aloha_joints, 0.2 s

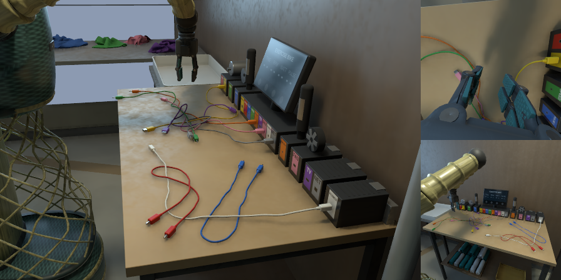R joints 116 12 55 102 -67 -59 1, 681 96 98, 0 0 -100, 96 -27 0, 45. Torso joints 659. Base. Camera 564 -1401 523, 13 89 -43, 99 -13 2
[2.029, 0.207, 0.959, 1.774, -1.170, -1.027, 0.013, 0.40, 0.659, 0.000, 0.000, 0.000]

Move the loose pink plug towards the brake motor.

[2.018, 0.255, 0.992, 1.859, -1.229, -1.045, -0.292, 0.45, 0.659, 0.000, 0.000, 0.000]
